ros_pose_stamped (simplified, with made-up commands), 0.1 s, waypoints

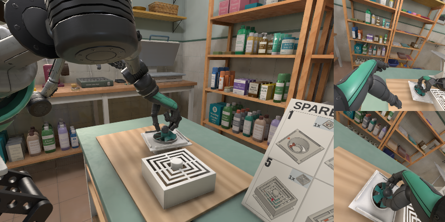R 482 -307 98, -1 0 -100, 89 -46 0, 34, tips 15 22 124, 24 71 125, 6 71 125, -10 40 65, -22 40 58. L 491 7 299, -2 -78 -63, -99 11 -11, 96, tips 15 12 123, 21 -106 124, 4 -106 125, -13 -107 122, -28 -104 102. Camera 18 -710 338, 73 62 -28, 65 -76 1
right_pose: {position: {x: 0.4821, y: -0.3074, z: 0.0984}, orientation: {x: -0.854, y: -0.521, z: 0.002, w: 0.001}}
right_gripper: {position: 0.0337}
right_thumb: {thumb_x: 0.0153, thumb_y: 0.0224, thumb_z: 0.1244}
right_index: {index_x: 0.0242, index_y: 0.0711, index_z: 0.1253}
right_middle: {middle_x: 0.0060, middle_y: 0.0712, middle_z: 0.1250}
right_ring: {ring_x: -0.0099, ring_y: 0.0401, ring_z: 0.0650}
right_little: {little_x: -0.0219, little_y: 0.0397, little_z: 0.0578}
left_pose: {position: {x: 0.4910, y: 0.0071, z: 0.2985}, orientation: {x: 0.583, y: -0.689, z: 0.323, w: 0.286}}
left_gripper: {position: 0.0960}
left_thumb: {thumb_x: 0.0150, thumb_y: 0.0120, thumb_z: 0.1231}
left_index: {index_x: 0.0211, index_y: -0.1056, index_z: 0.1242}
left_middle: {middle_x: 0.0040, middle_y: -0.1062, middle_z: 0.1253}
left_ring: {ring_x: -0.0126, ring_y: -0.1069, ring_z: 0.1215}
left_little: {little_x: -0.0281, little_y: -0.1044, little_z: 0.1022}

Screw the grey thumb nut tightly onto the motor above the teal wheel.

right_pose: {position: {x: 0.4814, y: -0.3063, z: 0.0984}, orientation: {x: -0.651, y: -0.759, z: -0.001, w: 0.001}}
right_gripper: {position: 0.0339}
right_thumb: {thumb_x: 0.0152, thumb_y: 0.0218, thumb_z: 0.1244}
right_index: {index_x: 0.0242, index_y: 0.0710, index_z: 0.1253}
right_middle: {middle_x: 0.0059, middle_y: 0.0718, middle_z: 0.1250}
right_ring: {ring_x: -0.0099, ring_y: 0.0399, ring_z: 0.0656}
right_little: {little_x: -0.0217, little_y: 0.0397, little_z: 0.0579}
left_pose: {position: {x: 0.4911, y: 0.0067, z: 0.2987}, orientation: {x: 0.583, y: -0.689, z: 0.323, w: 0.286}}
